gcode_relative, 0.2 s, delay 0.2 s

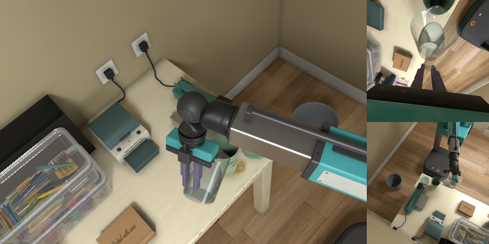R 641 331 1040, -11 34 -93, -95 -31 0, 22. Camera 286 465 1919, 49 -24 -83, -67 -72 -19

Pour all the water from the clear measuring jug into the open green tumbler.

G91 G1 X0.0 Y0.0 Z0.0 A0.0 B0.0 C0.0 S0.2
